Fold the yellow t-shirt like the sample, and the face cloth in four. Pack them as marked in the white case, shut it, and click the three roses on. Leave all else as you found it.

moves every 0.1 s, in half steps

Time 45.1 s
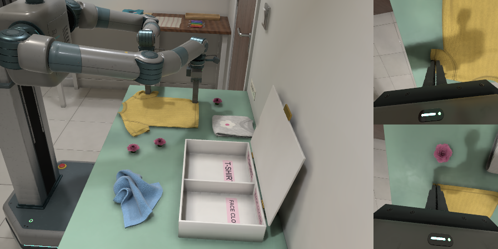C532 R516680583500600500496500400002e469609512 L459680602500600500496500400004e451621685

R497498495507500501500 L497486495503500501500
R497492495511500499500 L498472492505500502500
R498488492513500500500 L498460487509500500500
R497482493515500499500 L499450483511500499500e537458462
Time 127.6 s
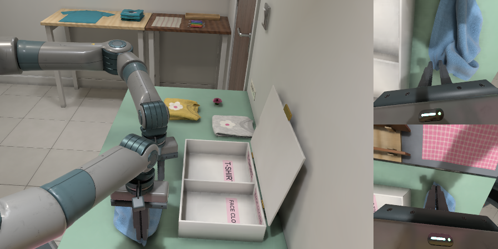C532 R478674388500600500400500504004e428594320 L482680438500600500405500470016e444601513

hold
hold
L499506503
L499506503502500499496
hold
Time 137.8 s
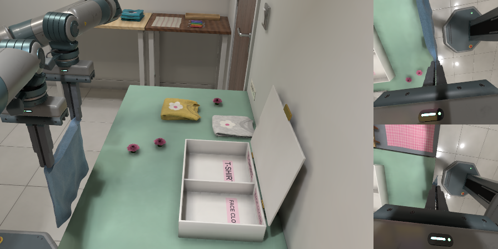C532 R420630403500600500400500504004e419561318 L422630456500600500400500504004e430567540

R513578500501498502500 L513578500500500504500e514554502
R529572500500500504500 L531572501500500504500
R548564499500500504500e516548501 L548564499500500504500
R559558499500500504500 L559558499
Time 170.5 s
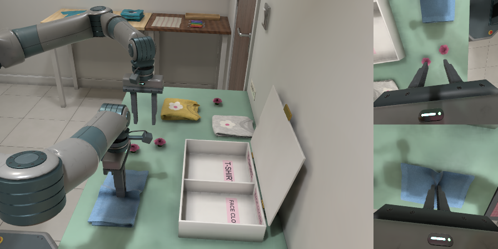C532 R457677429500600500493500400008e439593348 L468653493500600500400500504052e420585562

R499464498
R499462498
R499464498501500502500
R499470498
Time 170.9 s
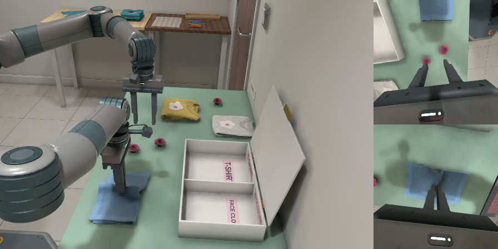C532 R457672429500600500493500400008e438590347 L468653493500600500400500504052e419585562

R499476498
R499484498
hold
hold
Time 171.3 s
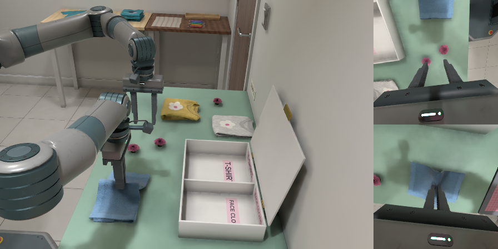C532 R457669429499600500493500400008e438589347 L468653493500600500400500504052e419585562

hold
hold
R496488497
R496476497
R499460498
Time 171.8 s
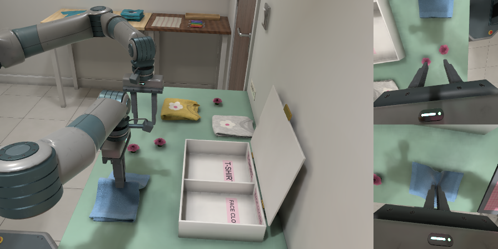C532 R457667429499600500493500400008e438588347 L468653493500600500400500504052e419585562

R499448498
R500436500
R499428498499498498500
R501424497
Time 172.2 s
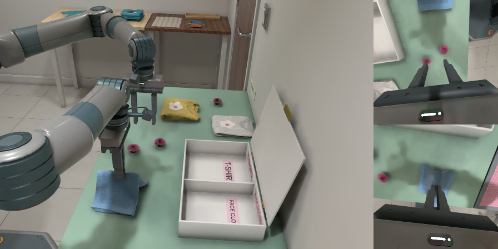C532 R457657429500600500493500400008e437583346 L468653493500600500400500504052e419585562

R504426498499502498500
R505442497500514500500e495464503
R507462497500528500500
R509476496500538500500
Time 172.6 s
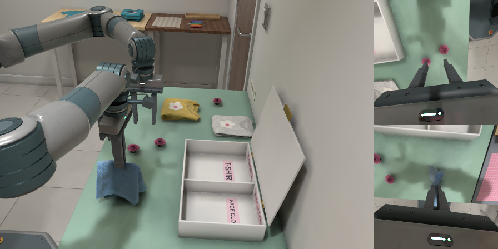C532 R458649429500600500486500401008e436577347 L468653493500600500400500504052e420585562

R511484495500544500500
R515486495500546500500
R517488494500548500500
R519490493500548500500
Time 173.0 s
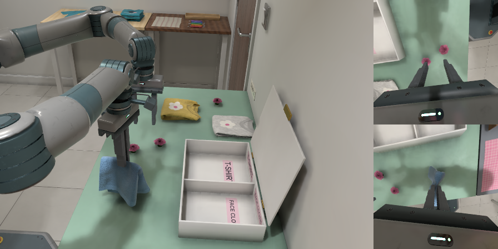C532 R461647428500600500462500407008e436575347 L468653492500600500400500504052e420585562

R521492492500548500500
R523492492500548500500
R524492491500548500500
R524492491499548498500
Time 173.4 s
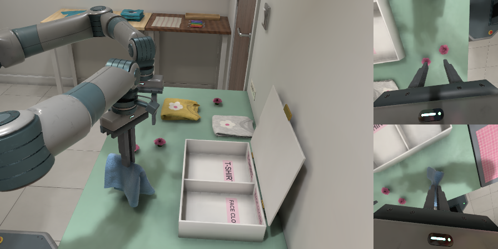C532 R465646427500600500440500420008e436574347 L468653492500600500400500504052e420585562

R524494491499548498500
R524494491499546498500
R525496492502546499500e501494506
R525496492502546499500
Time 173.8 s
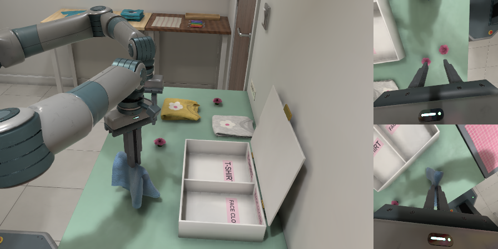C532 R469646426500600500422500437008e436573348 L468653493500600500400500504052e419585562

R525498492502548499500
R525498492500548500500
R525500492500548500500
R525500492500546500500
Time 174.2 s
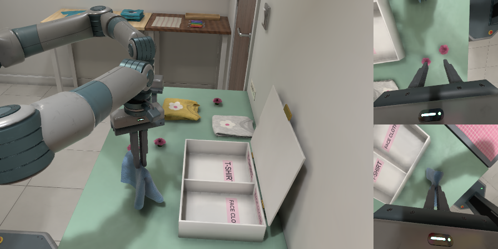C532 R473646425500600500409500459008e436572348 L468653493500600500400500504052e420584562

R525500492500546500500
R527500492500546500500
R527502492500548500500
R527502492500546500500
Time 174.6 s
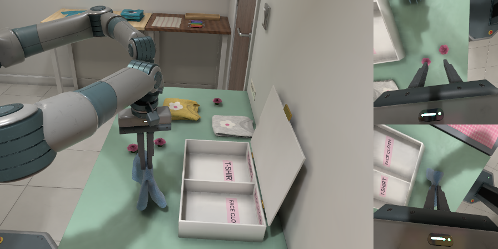C532 R478646424500600500401500483008e436572350 L468653493500600500400500504052e420584562

R524502491501542497500
R521502492501534497500
R514502493501526497500
R509500496500518500500
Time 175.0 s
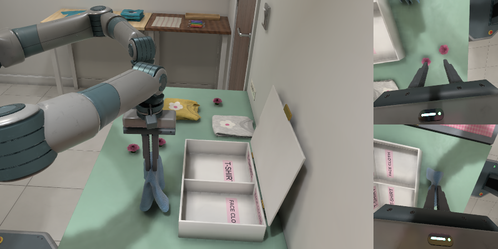C532 R481647423501600500400501501008e436572350 L468653492500600500400500504052e420584562

hold
hold
hold
hold
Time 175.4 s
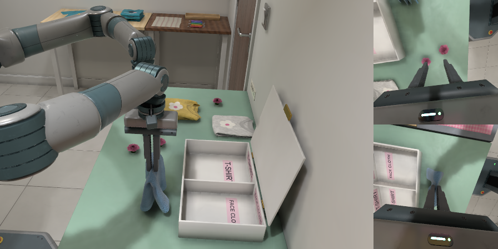C532 R482647423500600500400500504008e437573351 L468653493500600500400500504052e420584562

hold
hold
hold
hold
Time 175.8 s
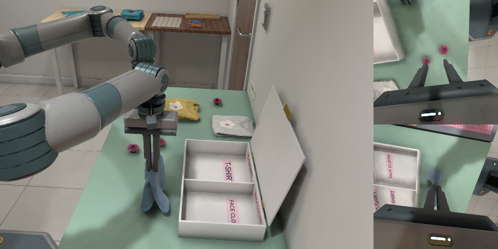C532 R482647423500600500400500504008e437573351 L468653493500600500400500504052e420584562

hold
hold
hold
hold
hold
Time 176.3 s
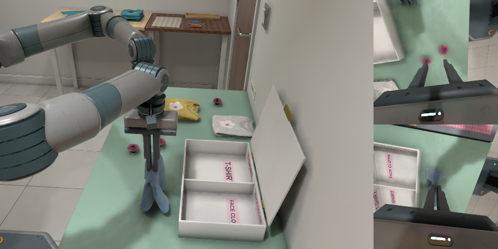C532 R482647423500600500400500504008e437573351 L468653493500600500400500504052e420584562

R505500497501500497500
R516502497500500496500
R527506496499500489500
R534510497499502485500
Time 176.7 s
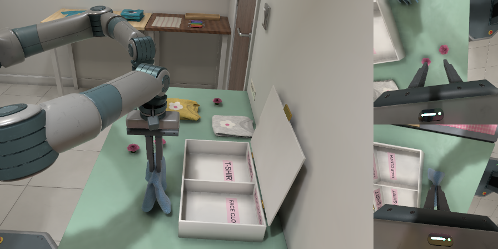C532 R484647423503600500400503503008e437573351 L468653492500600500400500504052e420584562

R531516496500502476500
R521524497500502471500e496496486
R497526499499500470500
R478526500501500473500
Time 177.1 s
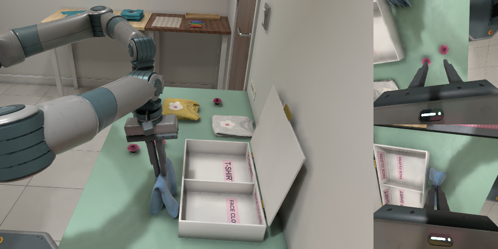C532 R487651423517598499402517504007e436572349 L468653492500600500400500504052e420585562

R462526500500500478500
R458524500501500479500
R455522499500500482500
R453520500500500482500
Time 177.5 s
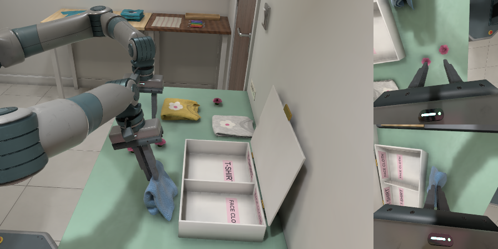C532 R481655423528596499404528504007e435571346 L468653492500600500400500504052e420585562

R453520498500500482500
R451520499499500485500
R452520501499500485500
R453522500499500485500
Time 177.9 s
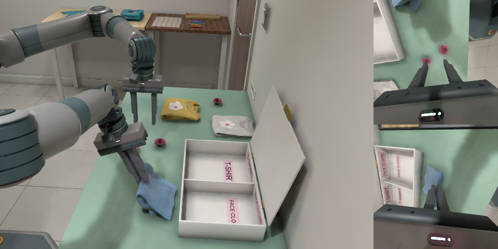C532 R474659423536593498407536504007e435571344 L468653492500600500400500504052e420585562

R453524500499500485500
R455526499499500485500
R456526501499500485500e506512513
R456528501499500485500e508516516
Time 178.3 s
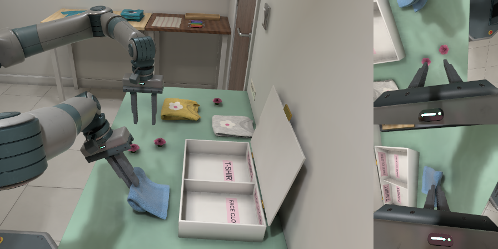C532 R467663424544590498410544504007e435573345 L468653492500600500400500504052e420585562

R456528501499500485500e509518518
R458528500499500485500e510520515
R457528498499500485500e510522517
R457530498499500485500
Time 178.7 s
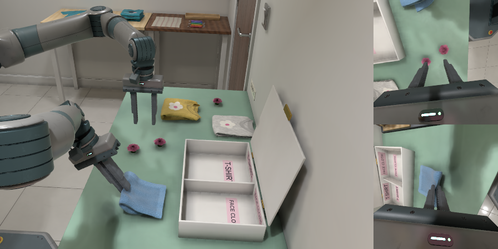C532 R461668424551586498414551503007e436575348 L468653492500600500400500504052e420585562

R456528501499500485500
R458528500499500485500
R460526499500500487500
R462524500500500487500
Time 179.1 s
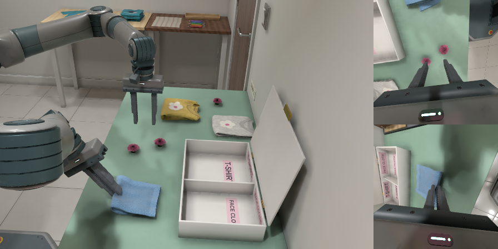C532 R455672424557582497418558503007e438580352 L468653493500600500400500504052e420585562

R469520499501500488500
R473516499500500491500
R482508500501500493500
hold
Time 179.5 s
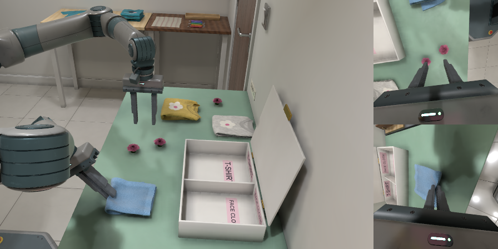C532 R451675425561579498421561503007e440584356 L468653493500600500400500504052e420585562

hold
hold
hold
R499498498499500498500 L498498487500500500496
L501498473501500502491
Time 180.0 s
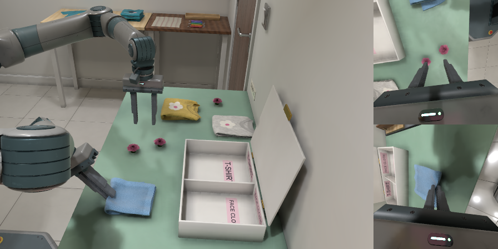C532 R451675424562579498421562503007e440585356 L468653492500600500400500504050e420585562

R499498498500500496500 L501498455500500504500
R499500498500500496500 L503498441501500506494
R497500499499500494500 L503500428501500506500
R497500499499500494500 L502502420500500509494
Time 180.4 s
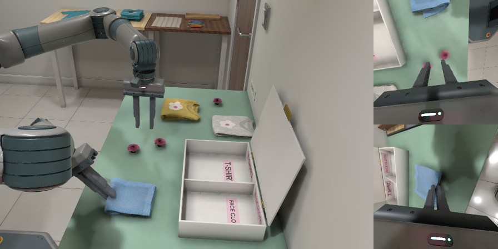C532 R451675424563578497422563503007e440585357 L469653485497600500400497504037e425585556

R497498499500500491500 L502504415500500509500e549496426
R497498499500500491500 L500506411500500509493
R497498499500500491500 L500508411500500509500
R497498499500500491500 L500510411501500511491
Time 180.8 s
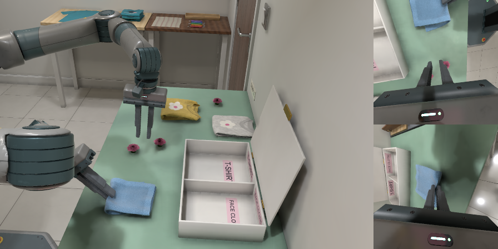C532 R451675424566575497425566503007e440587359 L469654472492600500400492504024e432584545

R497500499500500491500 L499514414499500512500
R499500498499500489500 L499518414500500513492
R499500498498500487500 L497522415500500513500
R497498499498500487500 L496528418500500513495
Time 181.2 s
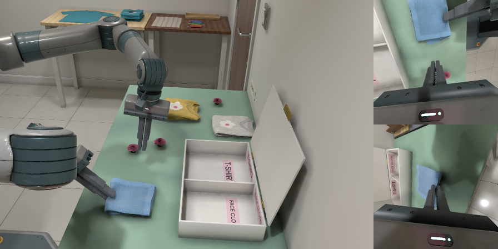C532 R451675424570571497429570503007e441588361 L469657458485599501401485504003e438587532

R497498499499500489500 L494536423501500511500e529524422
L492548433
L489560443500500504500
L486568456
